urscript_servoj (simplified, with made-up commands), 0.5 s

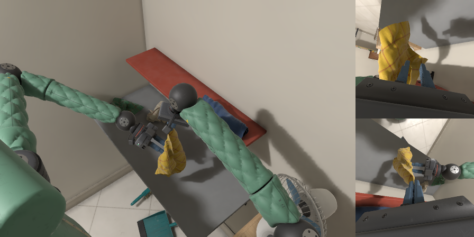R joints 81 10 -69 111 -94 91 -127, 573 243 409, -2 34 -94, -72 65 25, 2. L joints 86 86 -112 131 114 -14 -46, 581 307 201, 46 -75 -48, 85 53 -1, 27. Torso joints 751. Base. Camera 208 -330 1164, 39 57 -72, 82 -57 0
right: servoj([1.4106, 0.1681, -1.1997, 1.9347, -1.6408, 1.5962, -2.2224])
right: rq_move(251)
left: servoj([1.4956, 1.5096, -1.9486, 2.2891, 1.9885, -0.2372, -0.8093])
left: rq_move(193)
set_torso([0.751])
set_base([0.000, 0.000, 0.0000])

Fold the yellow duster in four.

right: servoj([1.4108, 0.1679, -1.1996, 1.9351, -1.6408, 1.5963, -2.2203])
right: rq_move(255)
left: servoj([1.4978, 1.4893, -1.9573, 2.2843, 1.9498, -0.2226, -0.7686])
set_base([0.000, 0.000, 0.0002])
